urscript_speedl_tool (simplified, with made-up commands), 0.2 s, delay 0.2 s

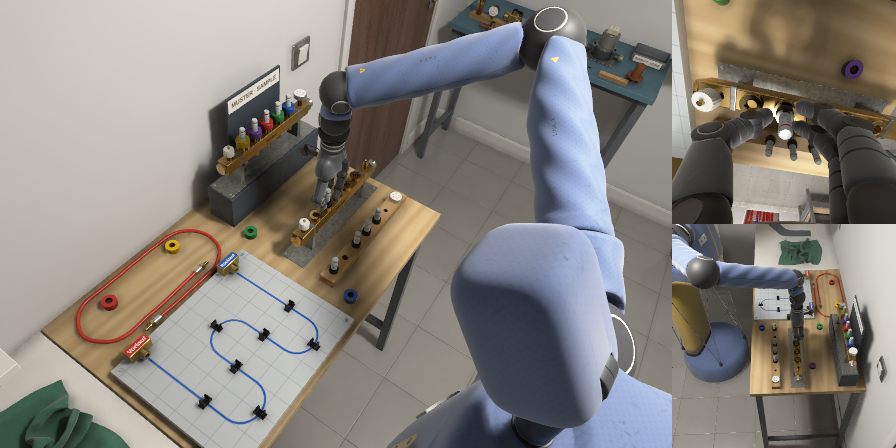R 67 984 964, 1 100 0, 42 -1 91, 27, tips 0 -26 176, 15 24 178, -15 24 178. Camera 1118, 7 75 66, 100 -9 0

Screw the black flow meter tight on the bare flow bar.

speedl(in_tool([0.001, -0.001, 0.003, 0.01, 0.00, -0.04]), a=5)
rq_move(209)
set_thumb([0.000, 0.000, 0.000])
set_index([0.000, 0.000, 0.000])
set_middle([0.000, 0.000, 0.000])
